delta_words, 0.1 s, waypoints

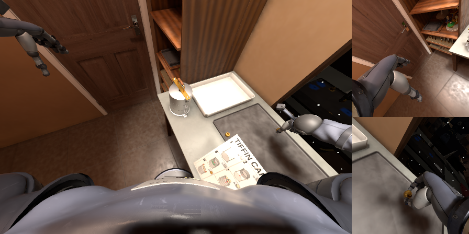R 560 574 259, 0 100 0, 86 0 52, 11, tips 15 27 124, 16 63 125, 7 44 64, -10 41 57, -22 41 52. L -403 241 361, 0 100 0, 1 0 -100, 96, tips 15 12 123, 21 -106 124, 4 -106 125, -13 -107 122, -28 -104 102. Base. Camera 1484, 0 86 51, 100 0 0

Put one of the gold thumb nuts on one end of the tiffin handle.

R left 29 up 33 away 32 ccw 8 close 11t501511497i501489497m500500499r500501499l500500499 L away 1 B500500500
